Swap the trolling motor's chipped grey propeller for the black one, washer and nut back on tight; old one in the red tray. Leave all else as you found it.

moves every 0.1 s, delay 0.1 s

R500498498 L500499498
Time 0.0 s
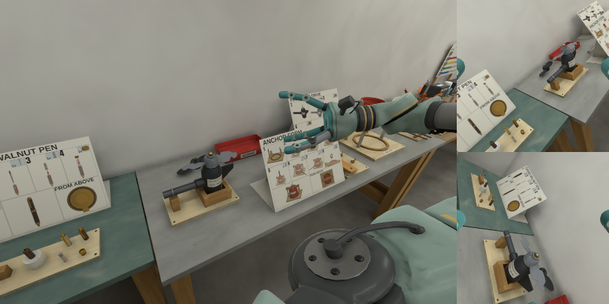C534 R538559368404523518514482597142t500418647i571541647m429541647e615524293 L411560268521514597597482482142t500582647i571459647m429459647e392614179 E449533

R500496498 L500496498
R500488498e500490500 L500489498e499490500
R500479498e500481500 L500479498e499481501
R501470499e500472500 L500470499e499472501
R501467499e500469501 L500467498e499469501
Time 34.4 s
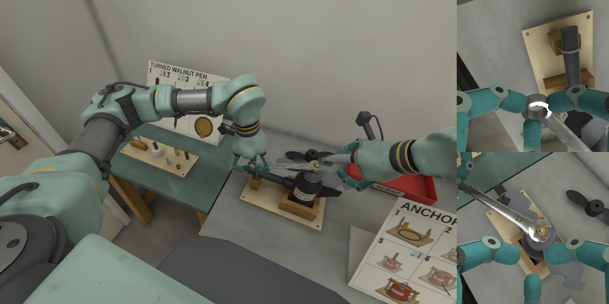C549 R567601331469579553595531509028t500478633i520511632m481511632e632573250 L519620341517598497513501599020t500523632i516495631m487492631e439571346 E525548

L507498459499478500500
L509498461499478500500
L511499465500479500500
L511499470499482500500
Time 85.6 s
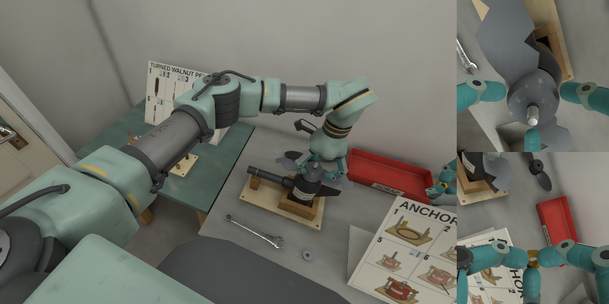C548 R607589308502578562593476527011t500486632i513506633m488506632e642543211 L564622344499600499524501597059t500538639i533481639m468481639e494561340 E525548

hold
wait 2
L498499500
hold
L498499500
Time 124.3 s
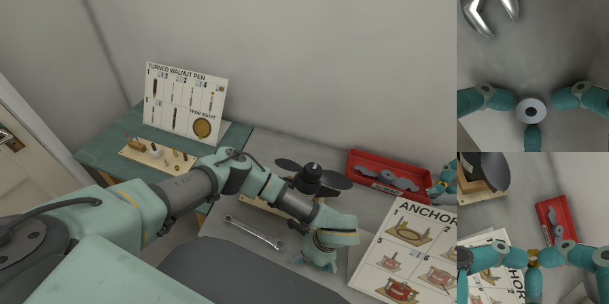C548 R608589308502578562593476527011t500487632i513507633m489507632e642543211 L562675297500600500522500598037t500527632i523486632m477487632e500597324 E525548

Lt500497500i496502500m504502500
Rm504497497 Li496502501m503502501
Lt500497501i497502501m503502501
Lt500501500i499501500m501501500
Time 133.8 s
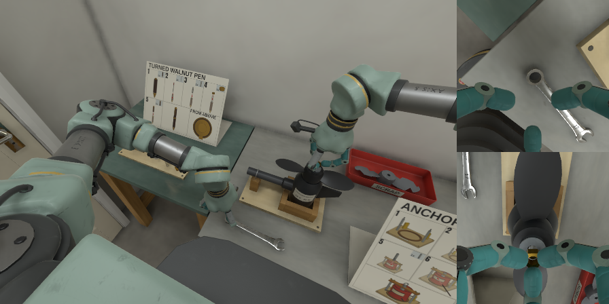C548 R565615343500600500576500565011t500486632i513506632m489507632e604539286 L498654325511599506555489583039t500528633i524486632m476486632e427578342 E525548

R500504498
R501504498
R501503498
R501502498
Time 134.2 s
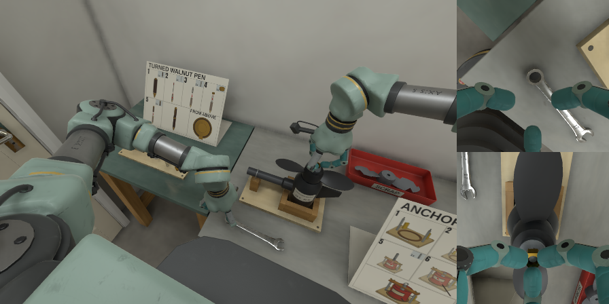C548 R565616343500600500576500565011t500486632i513506632m489506632e604539286 L498654325511599506555489583039t500528633i524486632m476486632e427578342 E525548

Rt500505497i493496495m504496497
R501499499t500506496i492495494m506495496
hold
hold
hold
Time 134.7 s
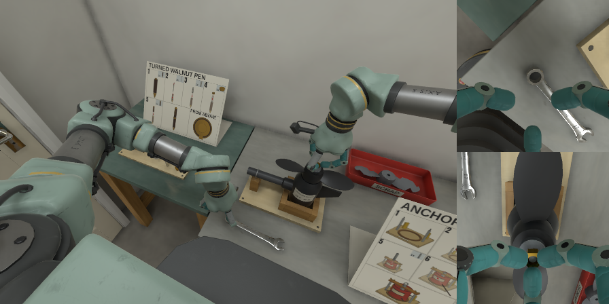C548 R565616343500600500576500565011t500486632i513506632m489506632e604539287 L498654326511599506555489583039t500528633i524486632m476486632e427578342 E525548

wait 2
R501499498500507500500
R501499499500517500500
R501499499500533500500t500506496i493497495m504496496
R501499499500547500500t500505497i495498497m503497498
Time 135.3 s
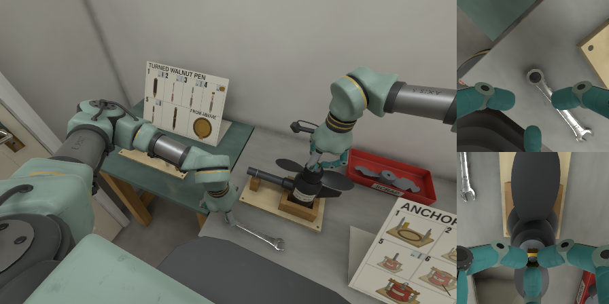C548 R565616343500600500578500563011t500486632i513506632m489506632e604539287 L498653326511599506555489583039t500528633i524486632m476486632e427578342 E525548

R501499499501559500500t500506496i494497496m504496497
R501499499501567500500i493496495m504495496
R501499499501571500500t500507495i492496494m505495495
R501499499500573500500
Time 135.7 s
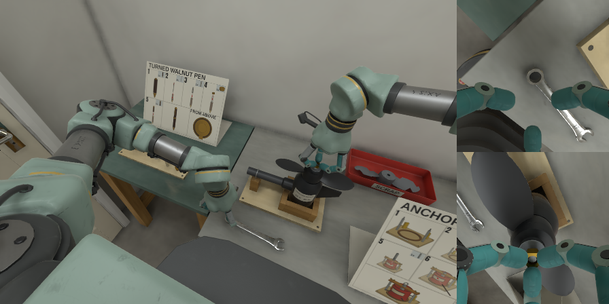C548 R565616343500600500599500515011t500486632i513506632m489506632e604541287 L498653326511599506555489583039t500528633i524486632m476486632e427578342 E525548

R501499499500573500500
R501499499500574500500
R501499499501573500500
R502499499500573500500
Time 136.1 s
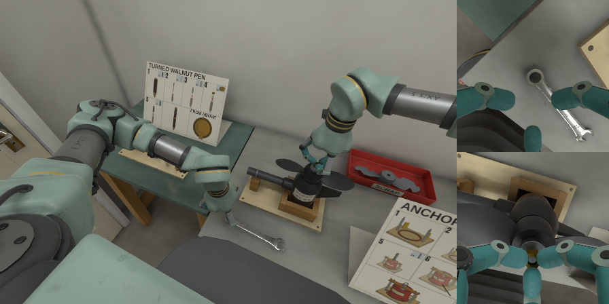C548 R564617343500600500579500438011t500486632i512506632m488506632e605544286 L498654326511599506555489583039t500528633i524486632m476486632e427578342 E525548

R502499499500573500500e501517501
R502499499500574500500
R502499499500574499500
R502499499500574499500
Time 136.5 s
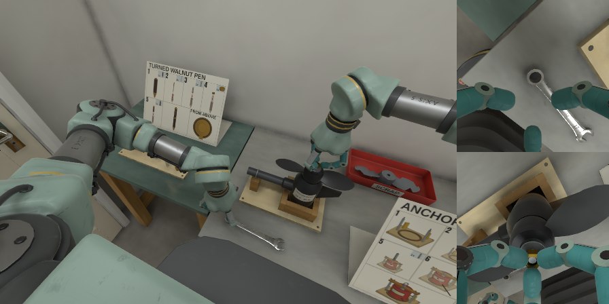C548 R565617343500600500497500400011t500486632i512507632m488506631e606548286 L498653326511599506555489583039t500528633i524486632m476486632e427578342 E525548

R502499499500573500500i494496495m507494495
R501499499500573500500
R501499499500573500500
R501499499500573500500
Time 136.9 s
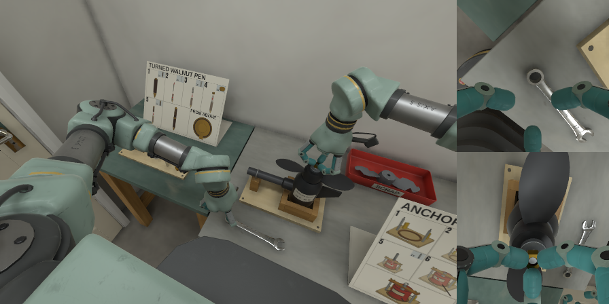C548 R565617343500600500432500427011t500486632i512507632m487507632e607553286 L498654326511599506555489583039t500528633i524486632m476486632e427578342 E525548

R501499499500573500500
R502499499500573499500
R502499499500574499500
R502499499500572499500
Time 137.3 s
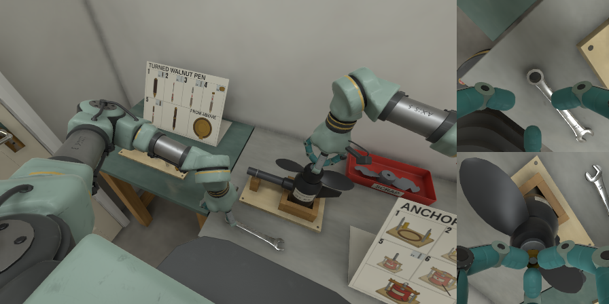C548 R564617343500600500401500511011t500487632i512507632m488507632e606557286 L498654326511599506555489583039t500528633i524486632m476486632e427578342 E525548

R501499499500565500500
R501499499500554500500
R502499499500536500500
hold
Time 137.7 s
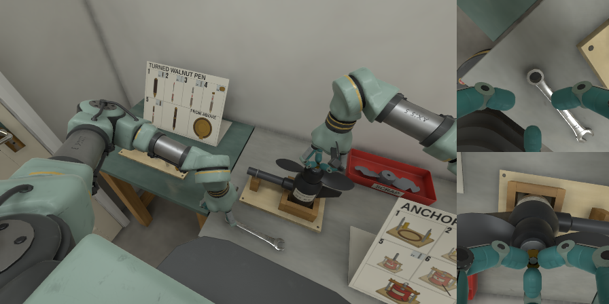C548 R565617343500600500435500576011t500487632i512507632m488507632e606562286 L498654326511599506555489583039t500528633i524486632m476486632e427578342 E525548

hold
hold
hold
R502499499501492500500t500505497i495497497m505495496
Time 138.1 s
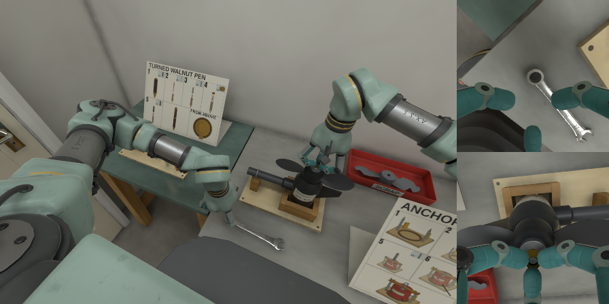C548 R565617343500600499449501586011t500487632i512507632m488506632e606563286 L499654326511599506555489583039t500528633i524486632m476486632e427578342 E525548

R502499499501482500500t500502499i498499499m502498499
R502500499501466500500t500499500i501500500m499500500
R501500499500451500500t500498500i502501500m498501500
R501500498500438500500t500496500i503502500m496502500
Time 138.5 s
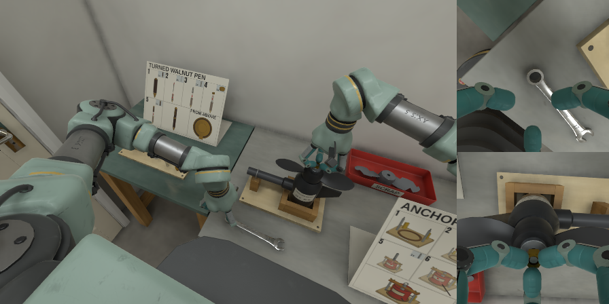C548 R565617343500600500436500577012t500487632i513507632m488506632e606562286 L498654326511599506555489583039t500528633i524486632m476486632e427578342 E525548

R500499498500430500500t500495500i503502500m496503500
R500500498500426500500e499487502
R500499498500424500500
R500500498500424500500
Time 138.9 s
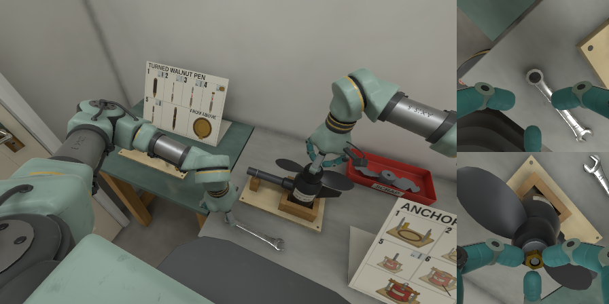C548 R565617343500600500400500504021t500481632i516510632m484509632e606556286 L498653326511599506555489583039t500528633i524486632m476486632e427577342 E525548

R500498498500424500500m499501501
R500498498500424500500t500499501
R500499498500424500500
R500500498500424500500
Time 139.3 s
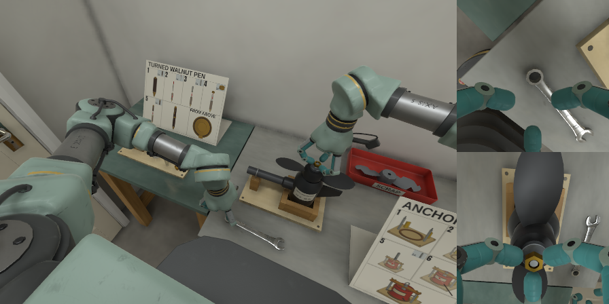C548 R565616343500600500425500434023t500481632i517510632m483510632e606551286 L498652325511599506555489583039t500528633i524486632m476486632e427577342 E525548

R500500499500424500500
R500500499500424500500
R501499498500424500500
R501499498500424500500
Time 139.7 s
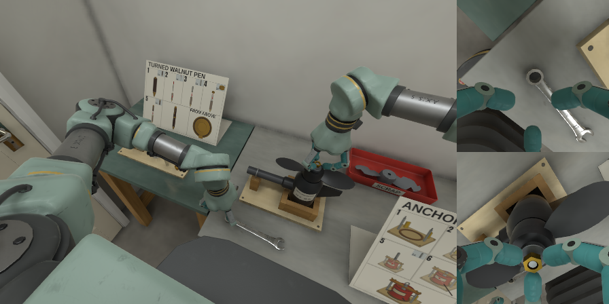C548 R564616343500600500512500401023t500480633i517510632m483510632e605546286 L498652326511599506555489583039t500528633i524486632m476486632e427577342 E525548

R501499498500424500500
R500500498500424500500
R500499499500424500500
R500500499500424501500
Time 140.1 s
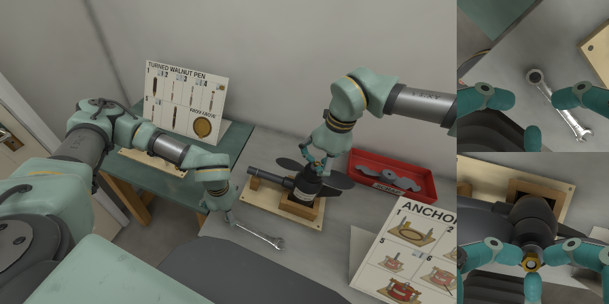C548 R565617343500600500583500444023t500480633i517510632m483510632e605543286 L498652325511599506555489583039t500528633i524486632m476486632e427577342 E525548

R501499498500424500500
R501499498500424500500
R500499498500424500500
R500499498500424500500
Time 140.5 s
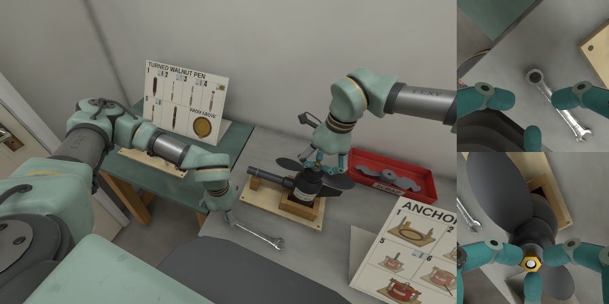C548 R565617343500600500596500527023t500480633i517510632m483510632e604540286 L498652325511599506555489583039t500528633i524486632m476486632e427577342 E525548

R500500498500426500500
R500500498500433500500
R500500498500444500500
R501499499500464500500
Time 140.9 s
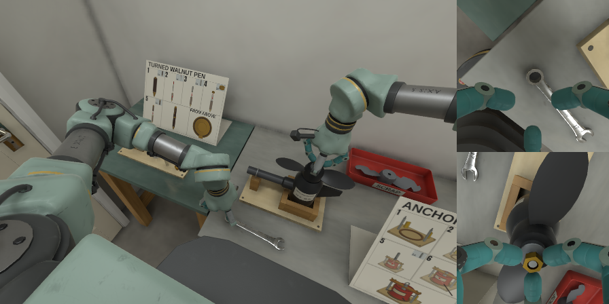C548 R565617343500600500547500588023t500480633i517510632m483510632e603538287 L498652325511599506555489583039t500528633i524486632m476486632e427577342 E525548

R501498499500481500500
hold
hold
hold
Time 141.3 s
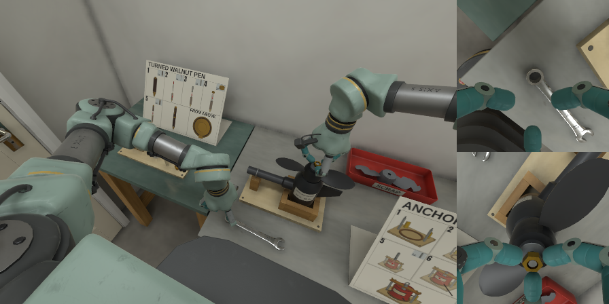C548 R565617343500600500524500597023t500480633i517510632m483510632e603537287 L498652325511599506555489583039t500528633i524486632m476486632e427577342 E525548

hold
R500499498500502500500t500505500i496497500m504498500
R500499498500504500500
R500499498500510500500t500505500m504498500
R500499498500518500500t500499500i498499500m504497500
R501499499500533500500i500501500m504497500
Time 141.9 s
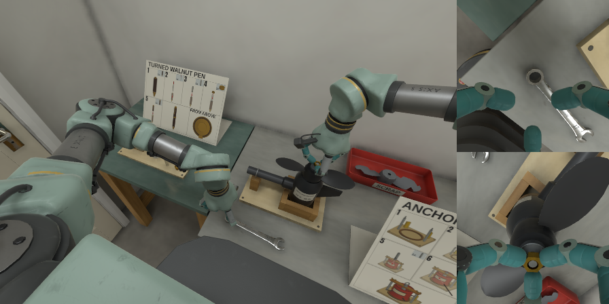C548 R565617343500600500528500596016t500484633i514508633m486508632e602537287 L498652325511599506555489583039t500528633i524486632m476486632e427577342 E525548

R501499499500547500500m502499500
R501499498500561500500t500503499i496498498m502499498
R500499498501569500500t500506497i493496496m504497496
R500499498501573500500t500508496i491494494m506495494
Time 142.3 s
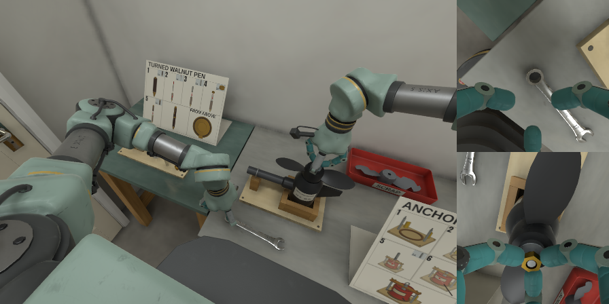C548 R565617343500600499568500574016t500482633i514508633m489507633e603538287 L498652325511599506555489583039t500528633i524486632m476486632e427577342 E525548

R500499498501575500500m507495494
R500498498500575500500
R500498499500576500500t500507496
R500498499500576500500
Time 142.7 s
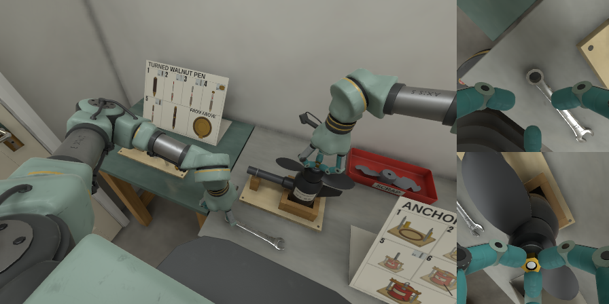C548 R565617343500600500599500510013t500484633i512508632m489507632e604540286 L498652325511599506555489583039t500528633i524486632m476486632e427577342 E525548

R500498499500576500500
R501498499500576500500
R501498499500576500500
R501498499500576499500
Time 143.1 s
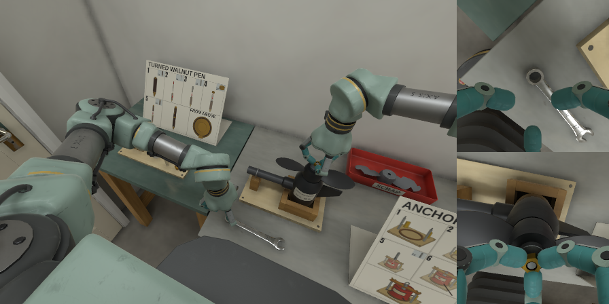C548 R564617343500600500573500431013t500485632i512507632m488507632e604543286 L498652326511599506555489583039t500528633i524486632m476486632e427577342 E525548

R501498499500575499500e501515501
R501498499500575499500
R501498499501576500500
R502498499501576500500
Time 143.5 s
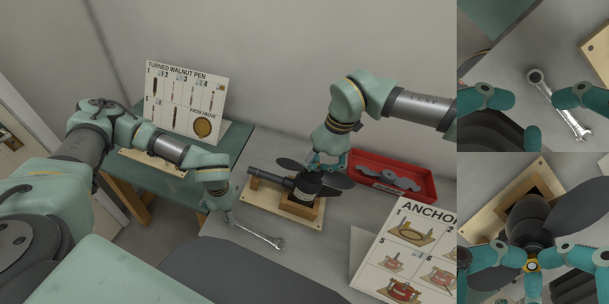C548 R564618343500600499496499400012t500485632i512507632m488507632e605547286 L498652326511599506555489583039t500528633i524486632m476486632e427577342 E525548

R502498499501576500500
R502498499500575500500
R502498499500576500500
R502498499500576500500
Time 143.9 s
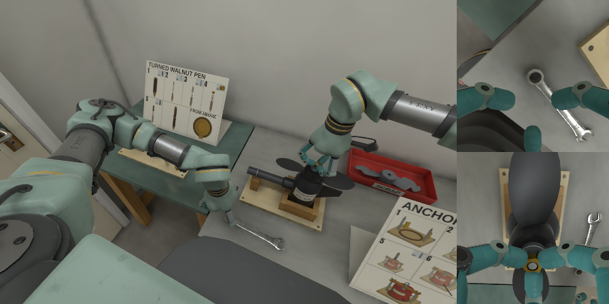C548 R564618343500600500416500446012t500485632i512508632m488508632e606551286 L498653326511599506555489583039t500528633i524486632m476486632e427577342 E525548

R502498499500576500500
R502498499500576500500
R502498499500574500500
R502498499500567500500
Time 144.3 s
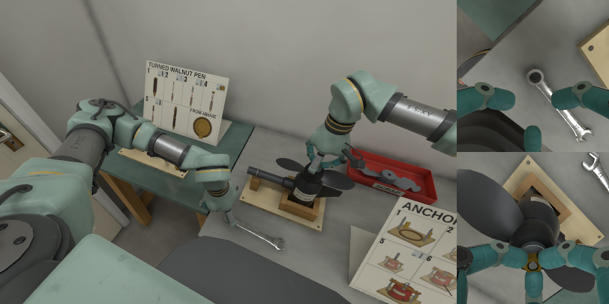C548 R564618343500600500404500528013t500486632i512508632m489508632e606556286 L498653325511599506555489583039t500528633i524486632m476486632e427577342 E525548

R502498498500556500500i491495495m507493495
R502498498500536500500
R502498498500519500500
hold
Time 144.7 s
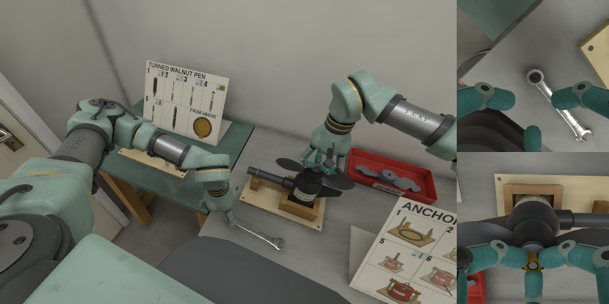C548 R565618343500600500443500582012t500486632i512508632m489507632e606560285 L498653325511599506555489583039t500528633i524486632m476486632e427577342 E525548

hold
hold
R501499498500500500500
hold
